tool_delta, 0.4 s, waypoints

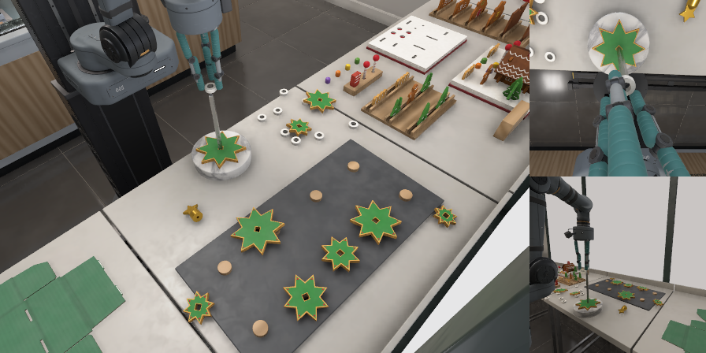R -139 480 684, 3 100 3, -1 3 -100, 30. Base. Camera 725, -3 77 64, 100 3 0

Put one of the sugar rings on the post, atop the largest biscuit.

R498502521500500500497 B500500500
